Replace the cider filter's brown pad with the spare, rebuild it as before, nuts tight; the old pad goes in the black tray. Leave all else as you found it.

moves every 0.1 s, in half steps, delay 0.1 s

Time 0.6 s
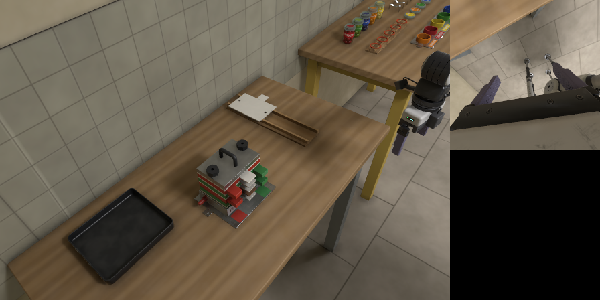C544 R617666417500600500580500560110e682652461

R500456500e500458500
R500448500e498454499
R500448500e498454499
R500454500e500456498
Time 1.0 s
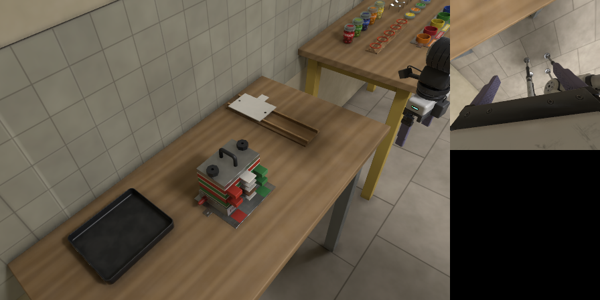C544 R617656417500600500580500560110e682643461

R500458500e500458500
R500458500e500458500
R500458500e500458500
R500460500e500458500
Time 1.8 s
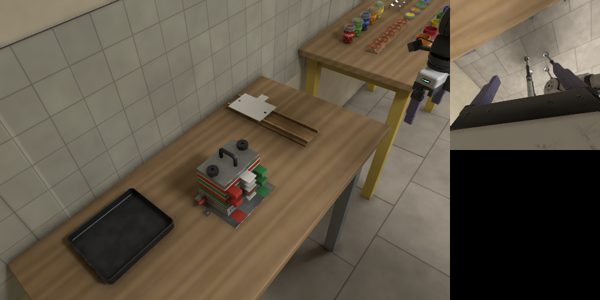C544 R617638417500600500580500560110e682625461

R500458500e500458500
R500460500e500458500
R500458500e500458500
R500458500e500458500
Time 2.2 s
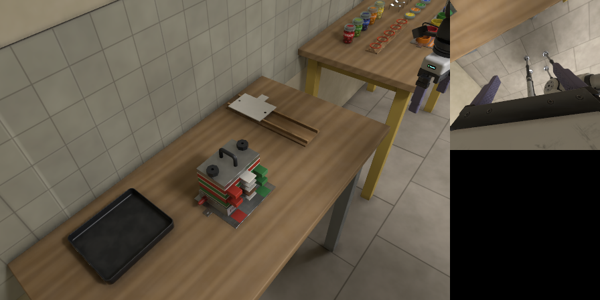C544 R617629417500600500580500560110e682616461

R500458498e500458500
R500458500e500458500
R500458500e500458500
R500458500e500458500
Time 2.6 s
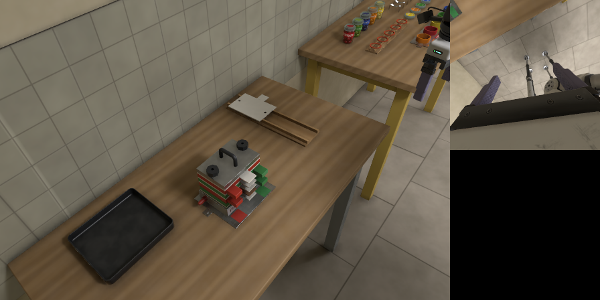C544 R617620417500600500580500560110e682607461

R500460500e500458500
R500458500e500458500
R500458500e500458500
R500458500e500458500
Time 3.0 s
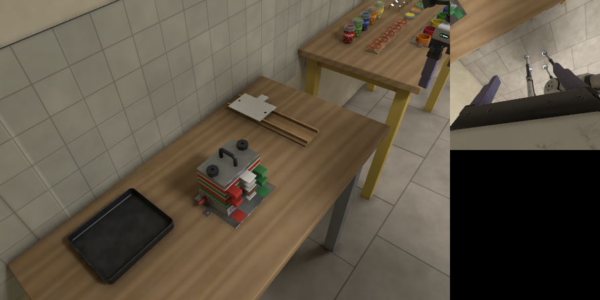C544 R617613417500600500580500560110e682599461

R500460500e500458500
R500464500e500460502
R500470500e503462503
R500480500e503474503
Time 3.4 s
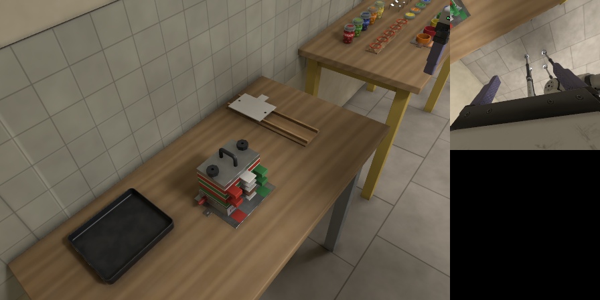C544 R617603417500600500580500560110e682590461

R500490500
hold
hold
hold
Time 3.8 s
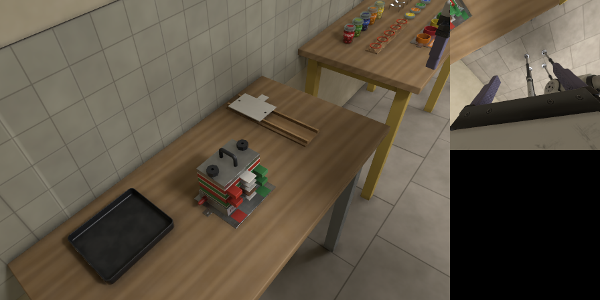C544 R617601417500600500580500560110e682587461

hold
B501501500
B503505500
B505510500
B508516500
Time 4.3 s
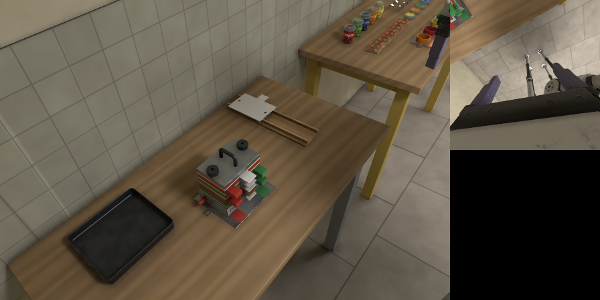C544 R616600417500600500580500560110e682587461

B510521500
B513526500
B515530500
B517534500
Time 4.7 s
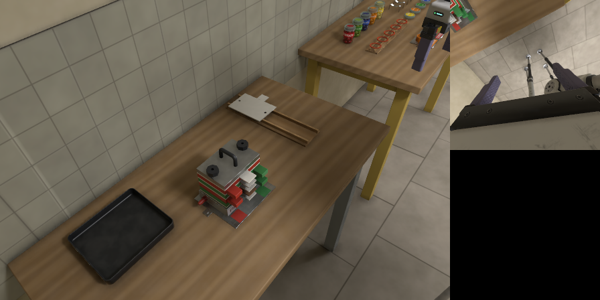C544 R609601415500600500580500560110e673587459

B518537500
B520540500
B521542500
B522543500
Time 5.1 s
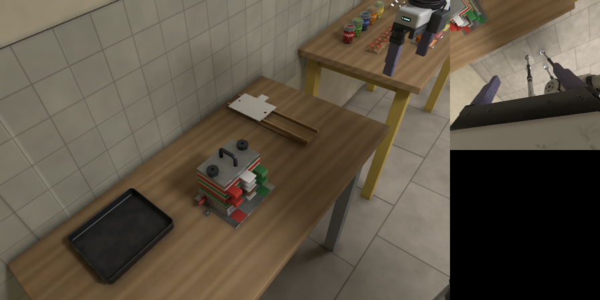C544 R593601413500600500580500560110e656587457

B522544500
B522544500
B522544500
B522543500
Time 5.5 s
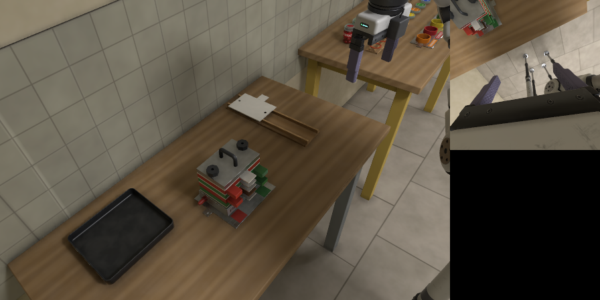C544 R573601409500600500580500560110e636587453

B521541500
B520539500
B518536500
B516533500
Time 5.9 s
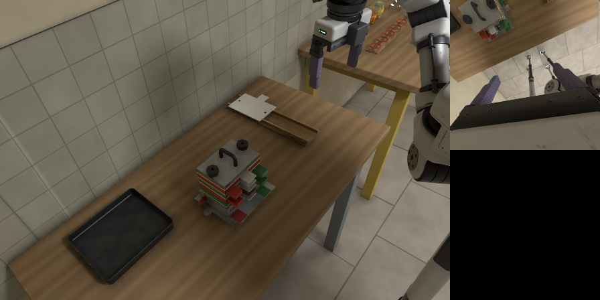C544 R551601406500600500580500560110e616587450

B514529500
B512524500
B510519500
B508514500
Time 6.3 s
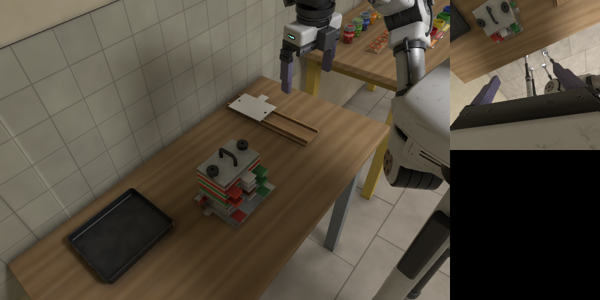C544 R537601403500600500580500560110e602587448

B505509500
B502504500
hold
hold
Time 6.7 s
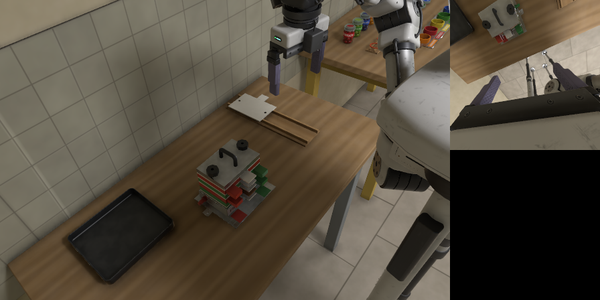C544 R532601403500600500580500560110e598587447

hold
hold
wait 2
E499501
E486516
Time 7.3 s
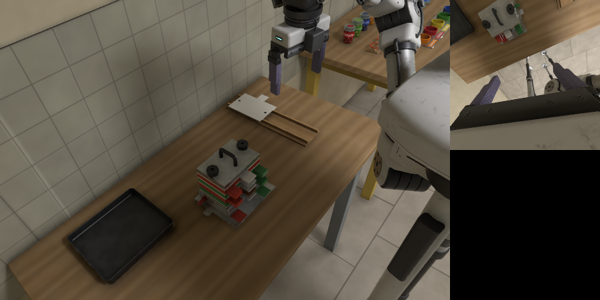C544 R532600403500600500580500560110e598587447

E463542
E440568
E431578
E443565
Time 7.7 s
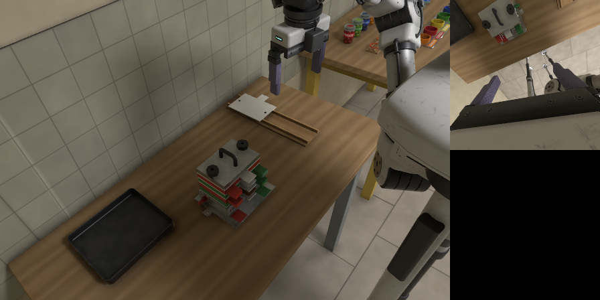C544 R532600403500600500580500560110e598587447

hold
hold
hold
hold
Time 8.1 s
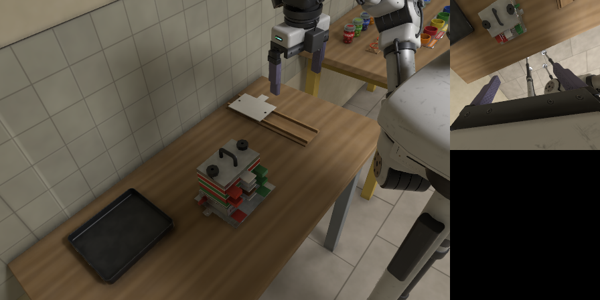C544 R532600403500600500580500560110e598587447

hold
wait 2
R498502504500510500460
R493508507500524500460
R487518513500544500460e515492493
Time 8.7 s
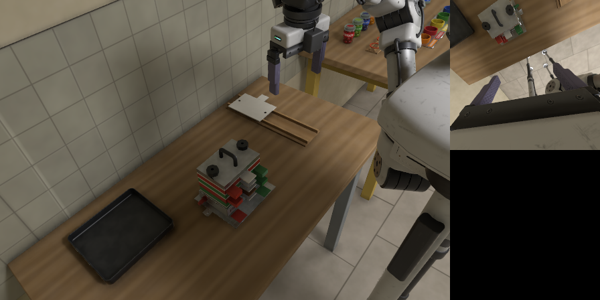C544 R532601403500600500583500556110e598586447

R481530519500562500500e512498497
R477538524500572500460e509502499
R475542525500576500462e507504500
R475542525500578500500e506502501
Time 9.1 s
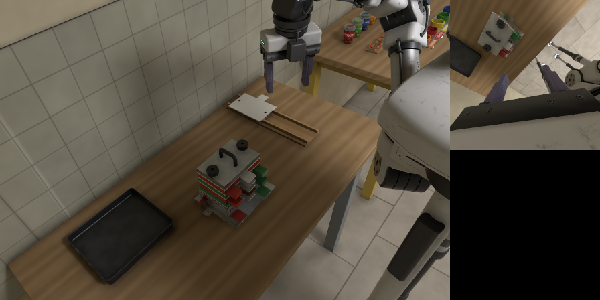C544 R528607407500600500599500514067e601586446

R476544522500580500500e504502502
R476544522500580500500e498510508
R475544525501580502500e483530522
R475544525501580502500e470548535
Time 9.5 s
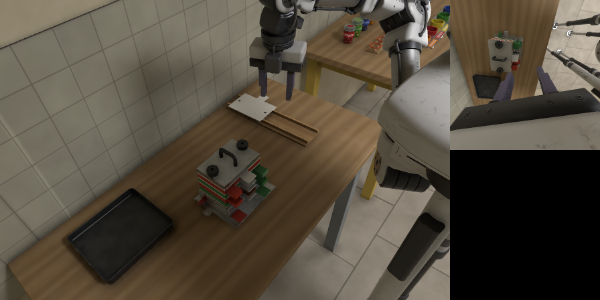C544 R523617412501600500590499457048e601587447

R475546525500580500500e478538528
R475546525500580500500e486526518
R475544525500578500500e486524516
R474546523500578500500e489518512
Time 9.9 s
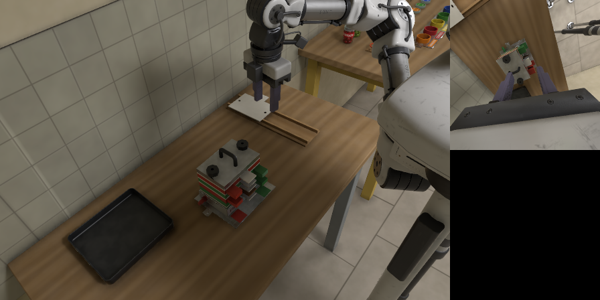C544 R518625417500600500558500419048e597594452

R475548525500580500500e490518511
R477548524503580501500e492516510
R477548524503580501500e490520511
R474550523500578500500e490520511
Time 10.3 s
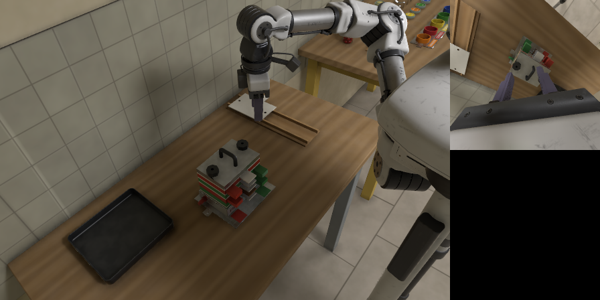C544 R513635422500600500505500400048e594598455

R474552523500578500500e488528515
R475556525500580500500e487526513
R477560524500580500500e489520509
R477566524501578502500e487532513
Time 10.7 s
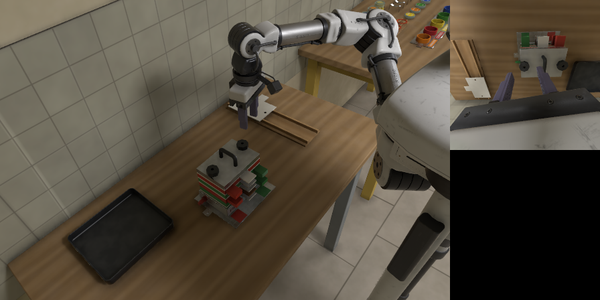C544 R507648427501600499443500417048e591603457

R476570522503574501500e485534514
R482572516500558500500
R488566510500538500500
R496552505500518500500
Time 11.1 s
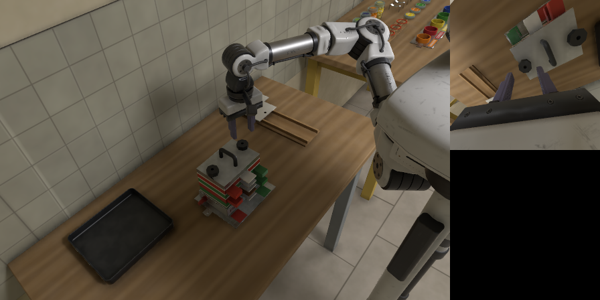C544 R503662431500600499412500452048e589609460

R499536503
R500518500
hold
hold
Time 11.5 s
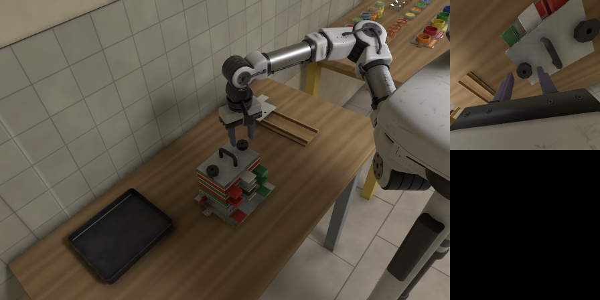C544 R502669432500600500410500457048e588612460

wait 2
R499506503
R500514504
R500522504
R501524502
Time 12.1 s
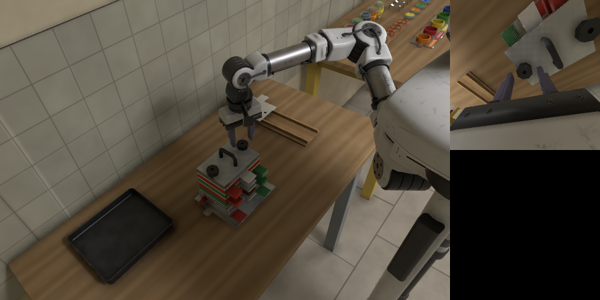C544 R502670432500600500410500456048e588612461

R500522500
R500516500
hold
R500502500
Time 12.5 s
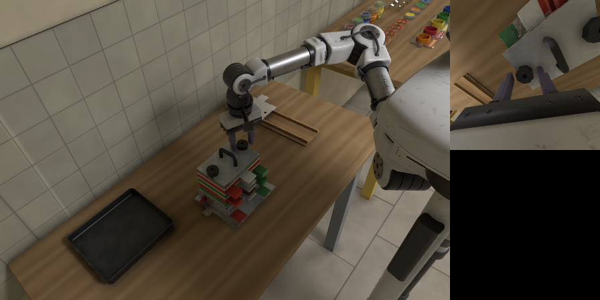C544 R502675432500600500410500456048e588614461

hold
hold
R500500500500500500474
hold
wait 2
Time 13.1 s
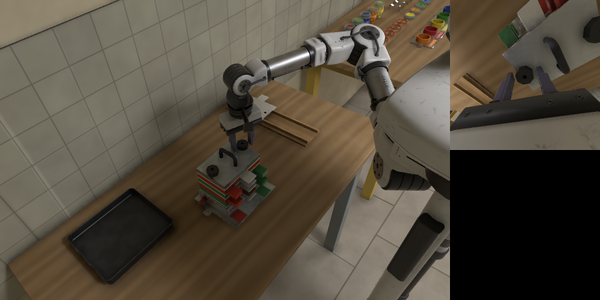C544 R502675432500600500410500456039e588614461

hold
hold
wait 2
R500500500500450500500
R500500500500402500500
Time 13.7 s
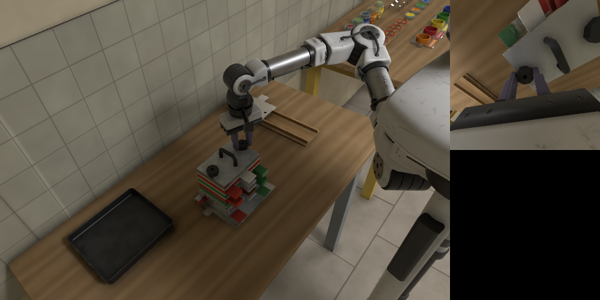C544 R502675432500600500411500454032e588614461

R500500500498378501500
R500500500498376501500
R500500500498376501500
R500500500498376501500
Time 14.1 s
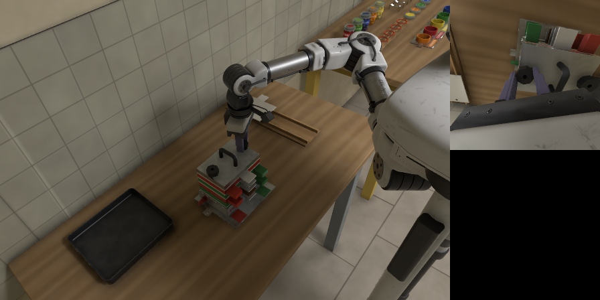C544 R502675432500600500467500406032e588620463

R500500500498376501500e495540508
R500500500498376501500
R500500500497376499500
R500500500497376499500
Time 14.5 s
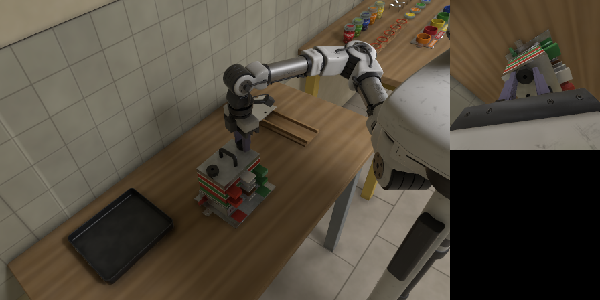C544 R502675432500600501562501422032e587627464

R500500500497378499500e500502500
R500500500497378499500e502494499
R500500500497376499500
R500500500499376498500
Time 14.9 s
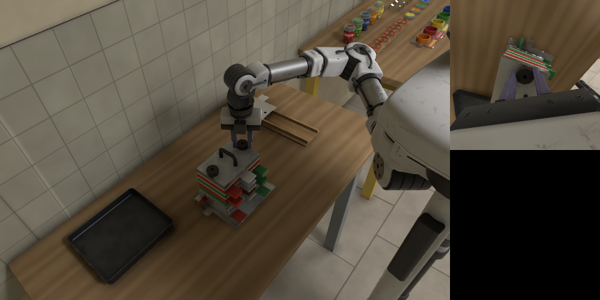C544 R502675432499600501600501498032e587629465

R500500500499376498500e499490498
R500502500499376498500
R500502500499376498500
R500502500499376498500
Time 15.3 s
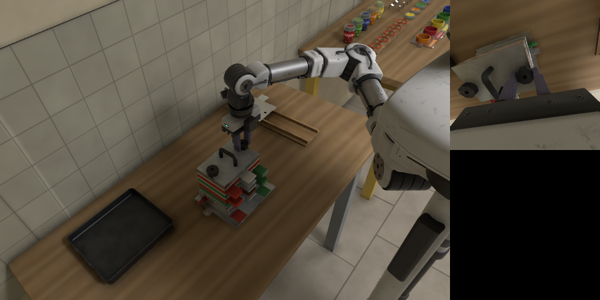C544 R502675432499600500572500569032e587629465

R500502500499376498500
R500502500499384498500
R500502500499426498500
R500502500501470497500
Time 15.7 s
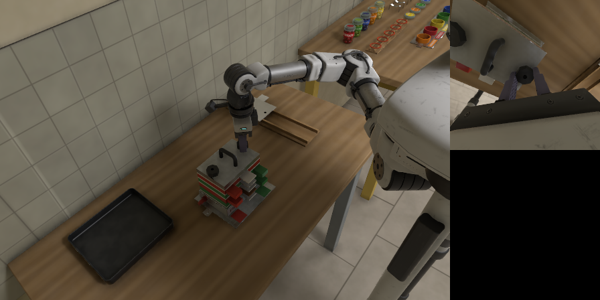C544 R502675432499600500493500600032e586634465

hold
hold
R500502500500502500514
hold
hold
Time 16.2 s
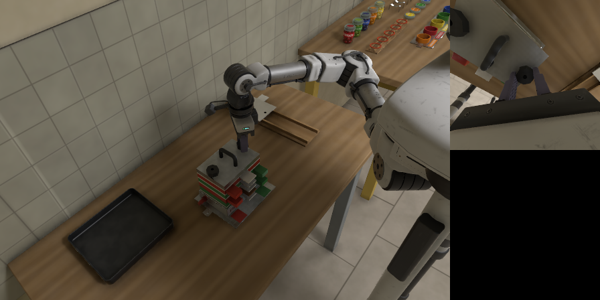C544 R502675432499600500480500598032e586635465

hold
hold
hold
R500500500499508498500
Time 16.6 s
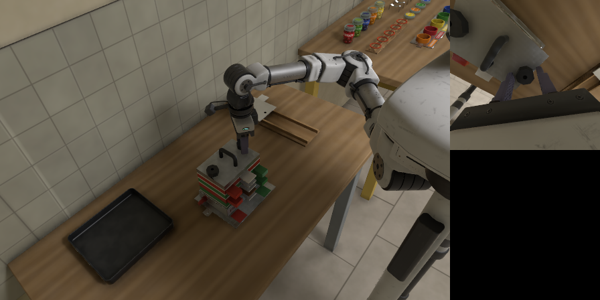C544 R502675432499600500481500598046e585635465

R500500500499546498500
R500500500502588499500
R500498500502612499500
R500498500500618500500
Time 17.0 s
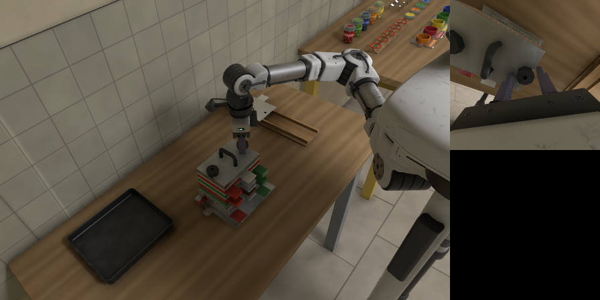C544 R502675432500600500512500599046e585633465

R498500501500618500500
R500502500500616500500
R500500500500616500500
R500500500500618500500
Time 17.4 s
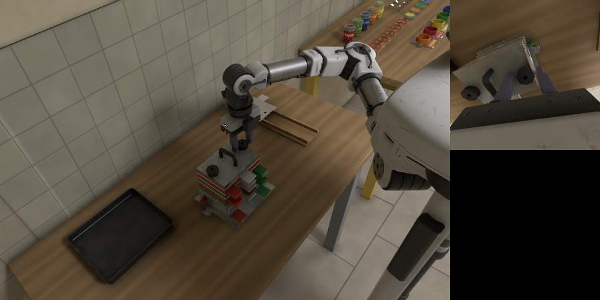C544 R502675432500600500582500557046e587628464

R500500500500618500500
R500500500500618500500
R500498500502616499500
R500498500500616500500
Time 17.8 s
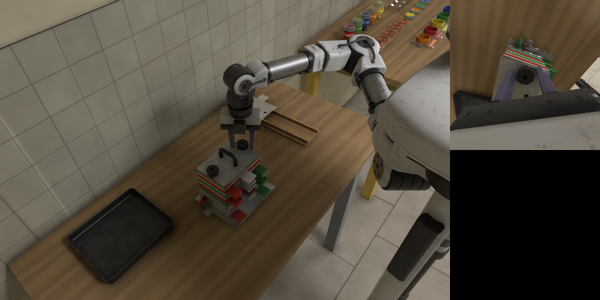C544 R502675432500600500599500486046e588622463

R500500500500618500500
R501500502500618500500
R500500500500616500500
R500500500500616500500e501484494
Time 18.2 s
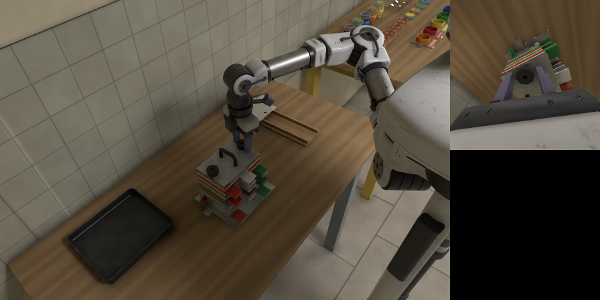C544 R502675432500600500546500411046e588614461

R500500500500618500500e500498500
R500500500500618500500
R500500500502616499500e498502501
R500500500502616499500
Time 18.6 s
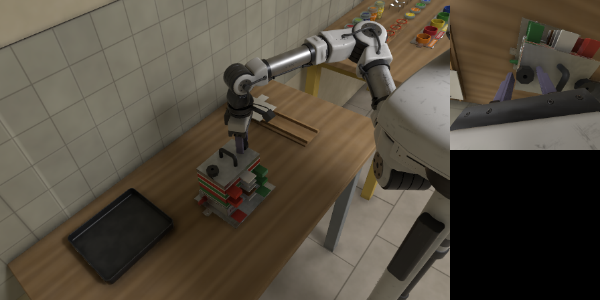C544 R502675432500600500464499407046e589611460

R499500498500618500500e498504501
R500500500500618500500e501504502
R500500500500616500500e500500500
R500500500500616500500e498506501
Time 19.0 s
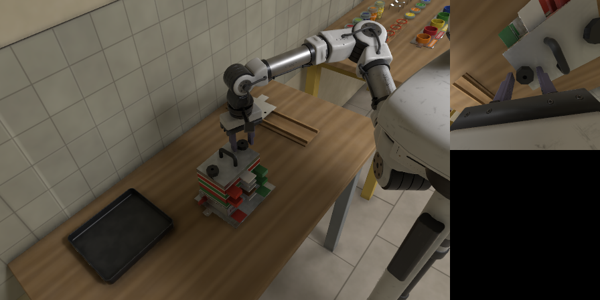C544 R502675432500600500406500465046e589612461

R500500500500618500500
R500500500500610500500e499484494
R500500500500570500500
R500500500500528500500
